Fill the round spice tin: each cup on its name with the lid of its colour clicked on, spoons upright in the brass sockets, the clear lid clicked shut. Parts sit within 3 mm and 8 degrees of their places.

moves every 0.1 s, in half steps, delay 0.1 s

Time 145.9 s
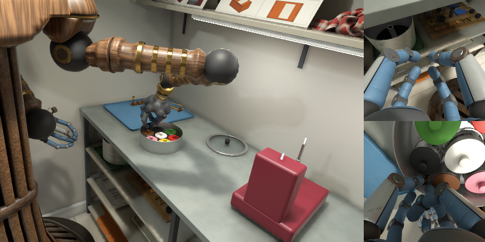C525 R475651555475594523434501425009t500486679i474500621m500515679r460500679e530546450 L379683554584549522551440439029t500525678i524500678m500476678r476500678e384618464

R493438509500510500500
R483446533500518500500e500470522
R473462558500526500500e500478560
R465478580500536500500e501492584
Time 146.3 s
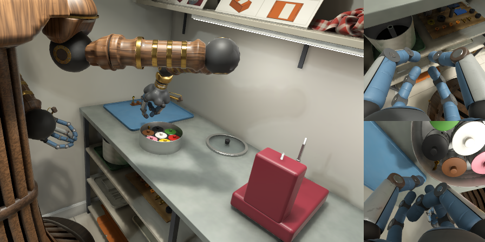C525 R473639560477594526426501432009t500486679i474500621m500515679r460500679e529538452 L379684554584549522551440439029t500525678i524500678m500476678r476500678e384618464

R462488595500544500500e498504600
R460494595500550500500e496514603
R461496593502554499500e487518608
R461500591502556499500e483522608
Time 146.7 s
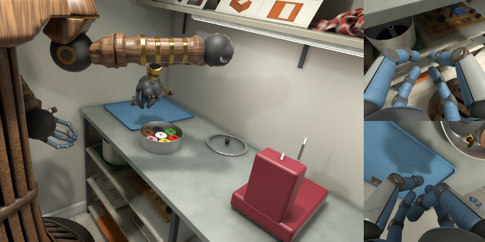C525 R465637581487594531408500462009t500486679i474500621m500515679r460500679e529538473 L379684554584549522551440439029t500525678i524500678m500476678r476500678e384618464

R460500589502558499500e475524611
R463498590502558499500e467524612
R463498590502558499500e459524613
R460498589501558497500
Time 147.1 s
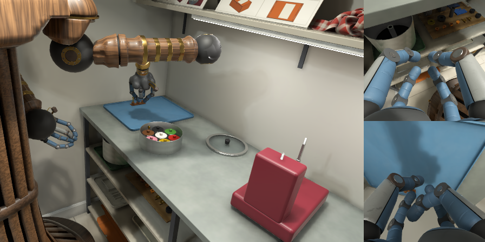C525 R458637602501594534400500505009t500486679i474500621m500515679r460500679e523542499 L379684554584549522551440439029t500525678i524500678m500476678r476500678e384618464

R461498591501558497500
R460498595502558499500
R459500598502556499500e418518614
R459498598502552499500e412512608
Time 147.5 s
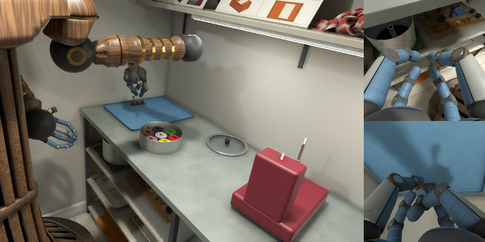C525 R450637623516594530412500548009t500486679i474500621m500515679r460500679e510548524 L379684554584549522551440439029t500525678i524500678m500476678r476500678e384618464

R459500598502548499500e406518600
R461504593501540497500e407522586
R467508584501532497500e412520571
R478514558502518499500
